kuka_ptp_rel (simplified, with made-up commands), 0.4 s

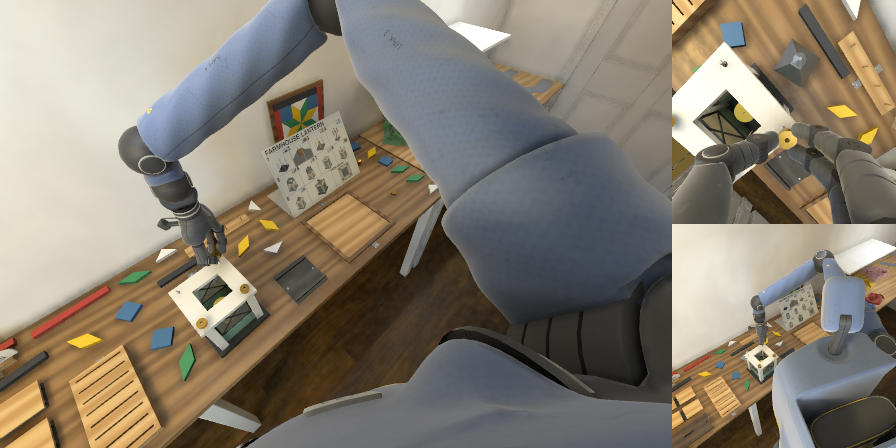R joints 103 6 -120 102 -60 7 -154, 672 103 233, 0 -2 -100, 93 -36 0, 12, tips 0 -17 176, 15 18 178, -15 17 178. Torso joints 891. Base. Camera 128 -31 902, 58 -26 -77, -40 -91 0

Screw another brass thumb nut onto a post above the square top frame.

PTP_REL {A1 -0.48, A2 -0.72, A3 -0.39, A4 -0.42, A5 0.57, A6 -0.46, A7 -0.63}
GRIP(0.0)
SET_base({forward 0.0, left 0.1, turn_left 0.05})
